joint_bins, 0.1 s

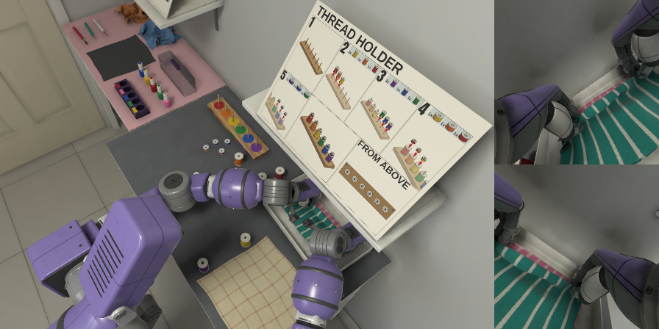R joints 138 35 -81 71 -121 67 -135, 781 -204 31, 15 -1 -99, 98 -9 15, 0, tips 15 42 123, 20 55 125, 4 54 124, -13 52 121. L joints 135 4 -74 56 49 -71 47, 775 -43 30, 15 -2 -99, -98 9 -16, 0, tips 16 -41 123, 21 -55 125, 4 -55 124, -13 -51 122. Torso joints 129. Base. Camera 274 -368 1081, 34 45 -83, 79 -61 0

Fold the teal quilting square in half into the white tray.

128 127 128 125 129 127 126 0 128 128 128 128 128 128 128 128 128 128 128 128 128 126 128 124 128 129 126 0 128 128 128 128 128 128 128 128 128 128 128 128 128 128 128 128
